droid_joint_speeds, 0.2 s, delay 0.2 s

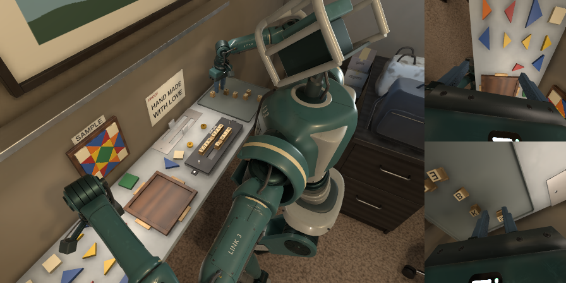R joints 104 60 -115 98 -87 74 -127, 478 -333 68, 6 0 -100, 29 96 2, 29. L joints 97 95 -85 109 -87 101 -84, 335 484 164, 1 0 -100, 99 -16 1, 110. Torso joints 336. Base. Camera -19 585 802, 35 -59 -73, -87 -50 -1

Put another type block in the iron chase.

[-0.13, -0.04, 0.05, -0.44, 0.08, -0.04, -0.84, 0.74, 0.00, 0.00, 0.00, 0.00, 0.00, 0.00, 0.00, 0.00, 0.000, 0.000, 0.000, 0.00]
